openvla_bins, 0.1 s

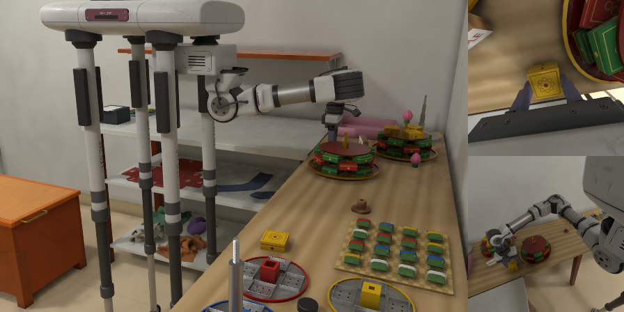R 378 -47 1606, -1 95 30, -40 28 -88, 54. Base. Camera 479, 1 -95 -30

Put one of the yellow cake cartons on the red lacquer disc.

127 119 123 128 128 128 120 128 128 128
